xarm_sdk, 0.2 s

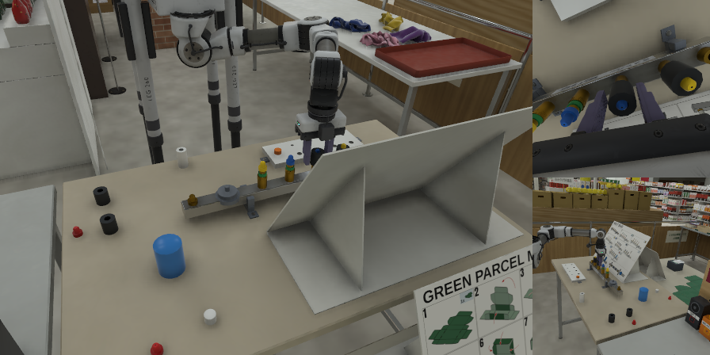R 727 173 949, 0 1 -100, 12 99 1, 43. Base. Camera 1413 -265 1482, -73 32 -60, 39 92 2
arm.set_servo_cartesian([727.2, 173.2, 948.8, 179.5, -0.1, 173.2])
arm.set_gripper_position(336)
base.move(0.0, 0.0, 0.0)

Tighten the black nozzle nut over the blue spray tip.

arm.set_servo_cartesian([727.2, 173.1, 949.0, 179.8, 0.2, 202.7])
